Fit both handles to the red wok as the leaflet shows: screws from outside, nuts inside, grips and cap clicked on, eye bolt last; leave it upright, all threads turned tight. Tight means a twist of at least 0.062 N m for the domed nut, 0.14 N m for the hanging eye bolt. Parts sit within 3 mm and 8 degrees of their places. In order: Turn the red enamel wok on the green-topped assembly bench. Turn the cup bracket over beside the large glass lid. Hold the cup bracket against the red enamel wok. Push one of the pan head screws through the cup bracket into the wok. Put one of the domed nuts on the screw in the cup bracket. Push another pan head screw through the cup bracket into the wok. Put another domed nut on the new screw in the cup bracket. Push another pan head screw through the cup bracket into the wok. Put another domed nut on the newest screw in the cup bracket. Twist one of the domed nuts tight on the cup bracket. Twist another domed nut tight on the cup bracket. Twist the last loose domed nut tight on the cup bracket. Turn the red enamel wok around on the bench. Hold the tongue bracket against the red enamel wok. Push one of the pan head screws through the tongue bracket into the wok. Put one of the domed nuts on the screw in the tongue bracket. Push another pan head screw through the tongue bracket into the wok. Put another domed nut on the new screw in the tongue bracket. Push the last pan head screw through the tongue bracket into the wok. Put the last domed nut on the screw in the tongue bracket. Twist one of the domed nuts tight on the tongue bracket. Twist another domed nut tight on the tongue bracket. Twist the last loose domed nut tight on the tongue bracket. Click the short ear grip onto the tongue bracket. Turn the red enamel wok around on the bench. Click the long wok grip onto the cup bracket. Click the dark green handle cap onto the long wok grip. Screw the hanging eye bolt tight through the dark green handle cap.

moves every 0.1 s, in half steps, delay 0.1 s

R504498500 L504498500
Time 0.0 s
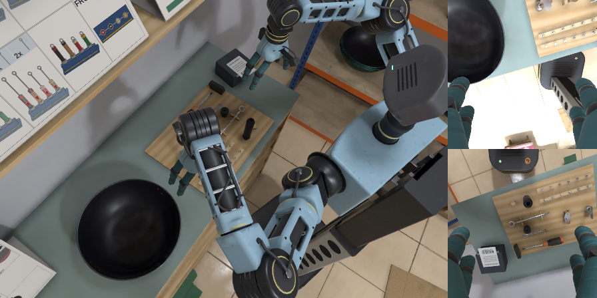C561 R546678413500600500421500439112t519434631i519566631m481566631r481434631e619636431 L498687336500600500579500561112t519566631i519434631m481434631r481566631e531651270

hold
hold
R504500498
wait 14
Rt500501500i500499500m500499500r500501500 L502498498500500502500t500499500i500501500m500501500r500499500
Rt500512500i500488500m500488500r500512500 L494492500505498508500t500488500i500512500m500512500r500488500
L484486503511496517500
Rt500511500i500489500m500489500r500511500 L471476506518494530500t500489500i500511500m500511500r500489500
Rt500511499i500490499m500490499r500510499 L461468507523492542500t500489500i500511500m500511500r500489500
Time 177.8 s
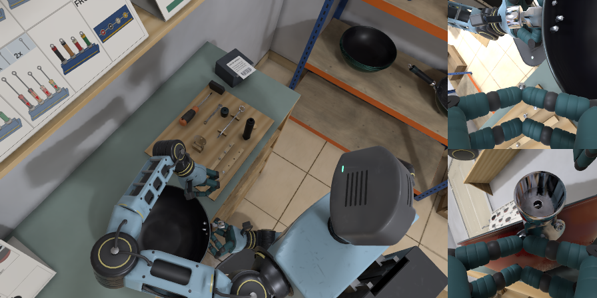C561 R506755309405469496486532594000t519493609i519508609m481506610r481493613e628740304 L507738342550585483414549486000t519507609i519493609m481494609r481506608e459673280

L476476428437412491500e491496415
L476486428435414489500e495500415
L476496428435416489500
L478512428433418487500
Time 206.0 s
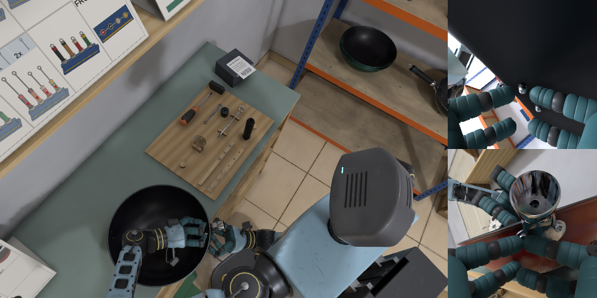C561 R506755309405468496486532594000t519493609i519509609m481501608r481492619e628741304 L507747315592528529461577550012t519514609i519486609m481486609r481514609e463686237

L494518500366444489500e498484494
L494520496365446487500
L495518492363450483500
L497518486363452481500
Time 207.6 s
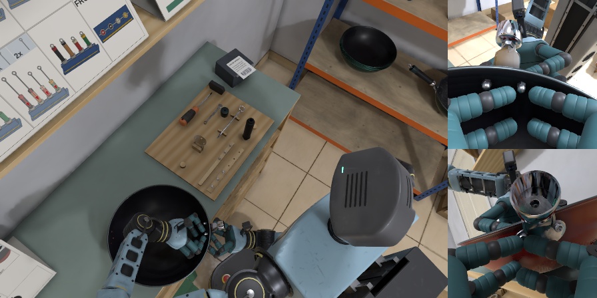C561 R506755309405468496486532594000t519494609i519509609m481501608r481491619e628741304 L505755310582557502513486402008t519512609i519487609m481488609r481512609e460683244

Lt500495500i500505500m500505500r500495500
Lt500495500i500505500m500505500r500495500
L504498500508502501500t500496500i500505500
L504498506542518499500t500498498i500503497m500503498r500497498
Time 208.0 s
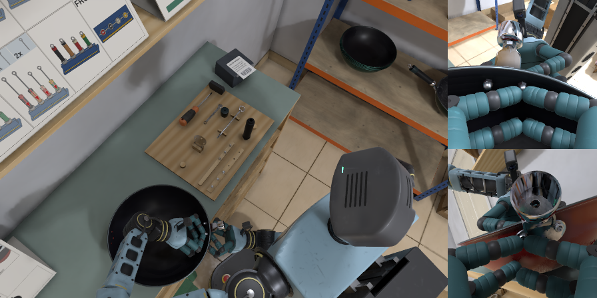C561 R506755309405468496486532594000t519493609i519509609m481501608r481492619e628741304 L505755310582557502513486402000t519507610i519492610m481493609r481507609e460683244

L505500514582534499500t500498496i500504495m500503496r500497496
L507496519614550503500t500495496i500507495m500506496r500494496
L504492520630554509500i500508495m500506496r500494496
L505486518635554517500
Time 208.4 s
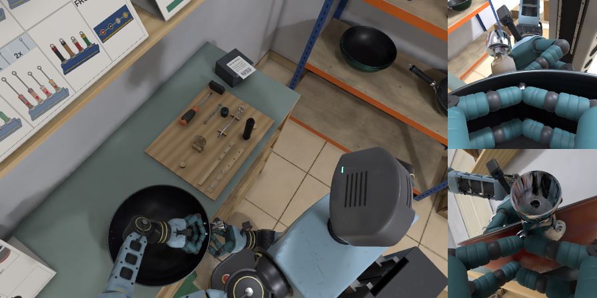C561 R506755309405468496486532594000t519493609i519509609m481501608r481492619e628741304 L505755312583554511494529404000t519506608i519492609m481494608r481506608e461684242

L505484516637550521500t500495497i500509494m500507495r500493495
L507482513637548521500
L509480509635548519500t500494496i500510493m500508494r500492494
L512480505635550515500
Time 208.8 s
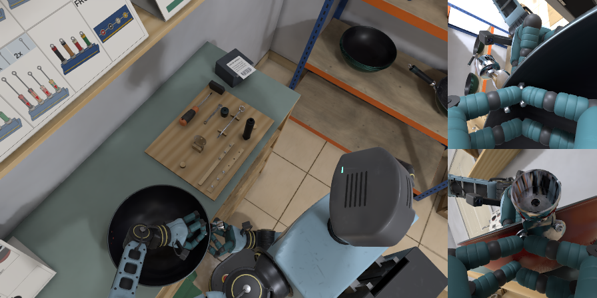C561 R506755309405468496486532594000t519494609i519509610m481501608r481492619e628741304 L505752315583548527467583454000t519506609i519492609m481494608r481506608e463685237

L512480501636552511500t500493495i500511492m500509493r500491494e496502506
L512480497634556511500
L513480493632560511500t500492494i500512491m500510492r500490492
L513482489631564513500
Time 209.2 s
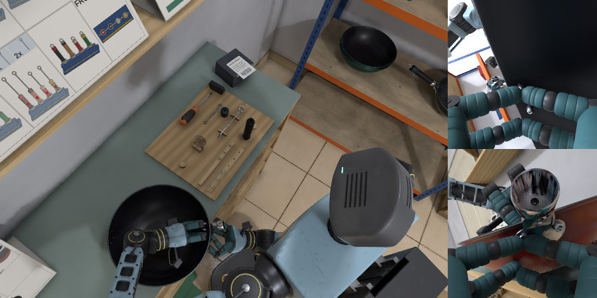C561 R506755309405468496486532594000t519494609i519509610m481501608r481491619e628740304 L507748316590532531459585532000t519506609i519493609m481495608r481505608e463685237

L513486485631568513500i500513489m500511491r500489491
L512488481633566513500
L510492479634564509500t500491493i500514489m500512490
L506496478636560503500i500514488m500513489r500488490
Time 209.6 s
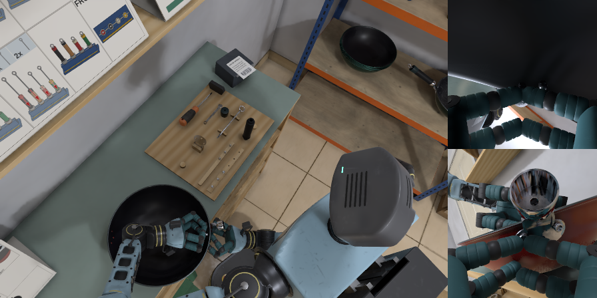C561 R506755309405468496486532594000t519494609i519509610m481501608r481491619e628740304 L508746313596522518474544586000t519506609i519493609m481495608r481505608e461688243

L504500476637560499500t500490492i500515487r500488489
L502506478637562497500e492516544
L500508480637566499500i500516486m500514488r500487488
L499512482636568503500
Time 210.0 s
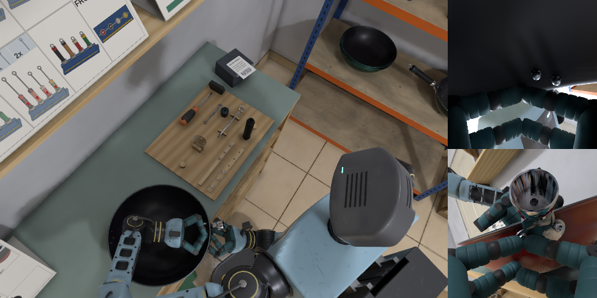C561 R506755309405468496486532594000t519493609i519509610m481501608r481491619e628740304 L508746309598517496510462592000t519506609i519493609m481495608r481505608e460692249

L497516484636568505500
L497518488636566507500
L497520492638564509500
L496520498640560511500
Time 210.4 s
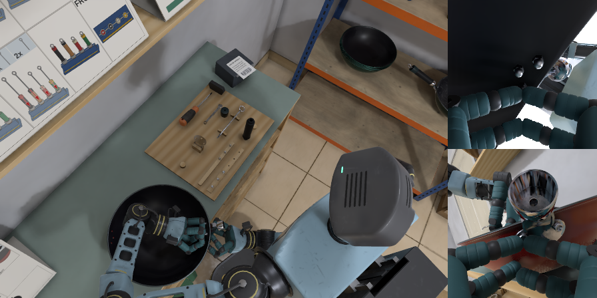C561 R506755309405468496486532594000t519493609i519509609m481501608r481491619e628741304 L507749306593531478537413532000t519506609i519493609m481495608r481505608e459693253

L496522502642556511500
Rm500498499 L496520506642554507500
Ri500497498 L497518508634552505500
L499512508596538502500
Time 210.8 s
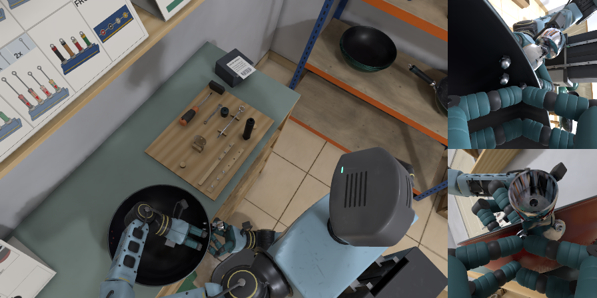C561 R506755309405468496486532594000t519493609i519509609m481501608r481491619e628741304 L506752307584552484539422451000t519506609i519493609m481495608r481505608e460691248

L502506504554522502500
hold
Rr500501500 L504502500
hold
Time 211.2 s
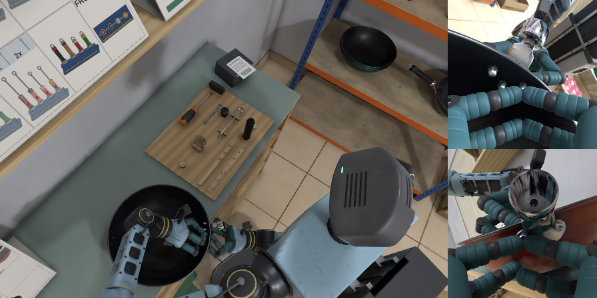C561 R506755309405468496486532594000t519493609i519509609m481501608r481491619e628741304 L505754308582557491531443424000t519506609i519493609m481495608r481505608e461690244

L504500498500500500500
hold
hold
hold
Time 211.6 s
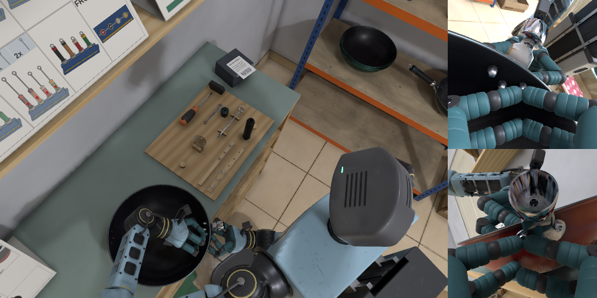C561 R506755309405468496486532594000t519493609i519509609m481501608r481491619e628741304 L505754308582557491531443424000t519506609i519493609m481495608r481505608e461690244

Lt500495496i500509493m500507494r500493494
Lt500500499i500501500m500500499r500501500
Lt500502500i500498500m500498500r500502500
Lt500505500i500495500m500496500r500504500
Lt500508500i500492500m500493500r500506500
L502500500t500506500i500492500r500506500
